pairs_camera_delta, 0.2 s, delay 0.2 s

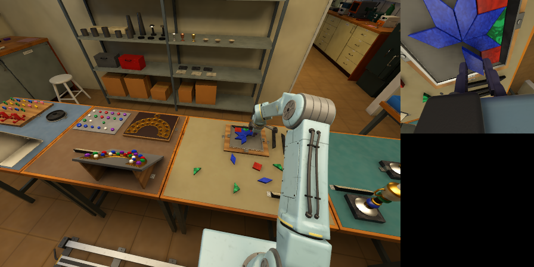R 312 5 910, 4 56 83, 16 -82 55, 27. Base. Camera 703, 0 -71 -71

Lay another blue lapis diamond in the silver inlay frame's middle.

position x=+0 y=+8 z=+8 rotation rx=+0.5 ry=+0.4 rz=+0.4 grip=-27 | base forward=+0 left=+0 turn_left=+0.0
